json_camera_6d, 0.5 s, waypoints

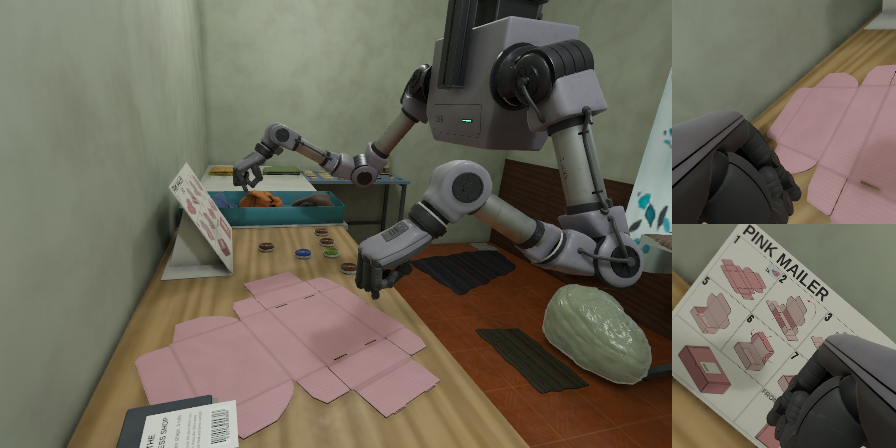R -302 -106 1188, -7 96 29, -92 5 -38, 0, tips 21 44 80, 20 46 124, 5 44 75, -11 40 66, -27 38 60. L 68 118 594, -8 95 31, 99 3 15, 0, tips 21 -44 80, 20 -47 124, 5 -44 74, -11 -40 67, -27 -38 60. Base. Camera 1256, 6 -95 -31
{"right": {"position": [-0.302, -0.106, 1.188], "rotation": [0.375, 0.291, -0.880, -0.925, 0.048, -0.378], "gripper": 0.000, "thumb": [0.021, 0.044, 0.080], "index": [0.020, 0.046, 0.124], "middle": [0.005, 0.044, 0.075], "ring": [-0.011, 0.040, 0.066], "little": [-0.027, 0.038, 0.060]}, "left": {"position": [0.068, 0.118, 0.594], "rotation": [-0.130, -0.322, 0.938, 0.989, 0.031, 0.147], "gripper": 0.000, "thumb": [0.021, -0.044, 0.080], "index": [0.020, -0.047, 0.124], "middle": [0.005, -0.044, 0.074], "ring": [-0.011, -0.040, 0.067], "little": [-0.027, -0.038, 0.060]}, "base": [0.000, 0.000, 0.000]}

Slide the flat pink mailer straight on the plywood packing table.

{"right": {"position": [-0.233, -0.081, 1.154], "rotation": [0.689, 0.220, -0.690, -0.719, 0.087, -0.690], "gripper": 0.000, "thumb": [0.021, 0.044, 0.081], "index": [0.020, 0.048, 0.125], "middle": [0.005, 0.044, 0.075], "ring": [-0.011, 0.040, 0.066], "little": [-0.027, 0.038, 0.060]}, "left": {"position": [0.064, 0.123, 0.604], "rotation": [0.231, -0.322, 0.918, 0.964, 0.205, -0.170], "gripper": 0.000, "thumb": [0.021, -0.045, 0.081], "index": [0.021, -0.048, 0.124], "middle": [0.005, -0.044, 0.074], "ring": [-0.011, -0.040, 0.067], "little": [-0.027, -0.038, 0.060]}, "base": [0.000, 0.000, 0.000]}
